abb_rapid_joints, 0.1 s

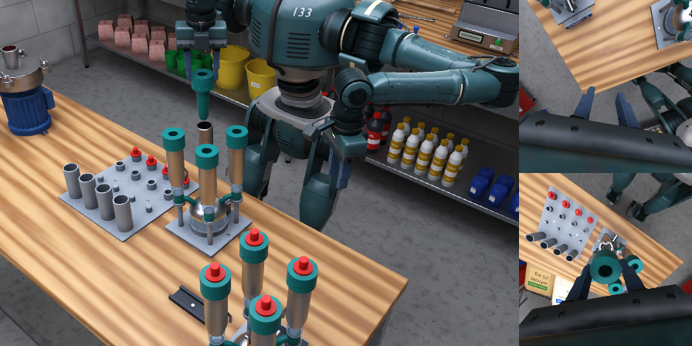R joints 116 29 -90 114 -65 92 43, 345 -62 414, 0 0 -100, -68 73 0, 50. L joints 109 77 -104 124 -84 91 -171, 357 323 306, 0 0 -100, -62 -79 0, 38. Torso joints 474. Base. Camera 1140 658 949, -65 -45 -61, -59 81 4
T_ROB_R: MoveAbsJ [115.6,28.6,-90.2,114.0,-64.9,91.7,42.6], vmax, fine, tool0;
T_ROB_R: g_MoveTo 50.3;
T_ROB_L: MoveAbsJ [108.9,76.8,-104.3,124.0,-84.3,91.1,-171.5], vmax, fine, tool0;
T_ROB_L: g_MoveTo 37.9;
Set_torso [473.7];
Set_base [0.0,0.0,0.0];

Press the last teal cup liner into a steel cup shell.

T_ROB_R: MoveAbsJ [115.1,28.4,-90.5,114.4,-65.3,91.1,43.0], vmax, fine, tool0;
T_ROB_R: g_MoveTo 36.8;
T_ROB_L: MoveAbsJ [108.8,76.9,-104.3,124.0,-84.3,91.0,-171.5], vmax, fine, tool0;
